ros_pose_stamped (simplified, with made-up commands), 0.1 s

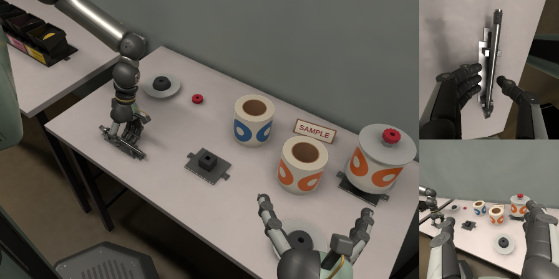R 474 -415 1212, 62 75 -21, 76 -65 -7, 126, tips 0 -75 145, 23 74 147, 0 74 147, -23 74 147. L 303 219 832, -26 -13 -96, -85 -44 29, 27, tips 0 23 145, 23 -22 146, 0 -22 146, -23 -22 146. Base. Camera 216 -582 1682, 30 59 -75, 90 -45 0
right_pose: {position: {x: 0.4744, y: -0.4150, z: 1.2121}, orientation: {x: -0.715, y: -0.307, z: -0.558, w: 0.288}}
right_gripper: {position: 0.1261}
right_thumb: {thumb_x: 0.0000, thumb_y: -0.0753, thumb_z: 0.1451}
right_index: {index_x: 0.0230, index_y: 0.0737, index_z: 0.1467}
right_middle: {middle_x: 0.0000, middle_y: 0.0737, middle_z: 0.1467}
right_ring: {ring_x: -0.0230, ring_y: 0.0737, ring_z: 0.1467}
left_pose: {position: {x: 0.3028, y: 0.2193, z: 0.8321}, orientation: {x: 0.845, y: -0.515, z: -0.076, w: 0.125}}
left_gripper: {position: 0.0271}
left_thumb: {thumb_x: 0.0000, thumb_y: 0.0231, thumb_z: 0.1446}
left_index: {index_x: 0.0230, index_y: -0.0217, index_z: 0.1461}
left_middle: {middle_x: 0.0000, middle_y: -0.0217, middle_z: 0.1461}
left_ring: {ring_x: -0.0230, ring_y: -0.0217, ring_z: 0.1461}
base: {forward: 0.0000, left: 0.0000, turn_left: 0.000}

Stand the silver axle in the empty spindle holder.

right_pose: {position: {x: 0.4743, y: -0.4150, z: 1.2122}, orientation: {x: -0.715, y: -0.308, z: -0.558, w: 0.287}}
left_pose: {position: {x: 0.3027, y: 0.2196, z: 0.8326}, orientation: {x: 0.845, y: -0.515, z: -0.076, w: 0.125}}
left_gripper: {position: 0.0110}
left_thumb: {thumb_x: 0.0000, thumb_y: 0.0148, thumb_z: 0.1446}
left_index: {index_x: 0.0230, index_y: -0.0133, index_z: 0.1461}
left_middle: {middle_x: 0.0000, middle_y: -0.0133, middle_z: 0.1461}
left_ring: {ring_x: -0.0230, ring_y: -0.0135, ring_z: 0.1466}
base: {forward: 0.0000, left: -0.0001, turn_left: 0.000}
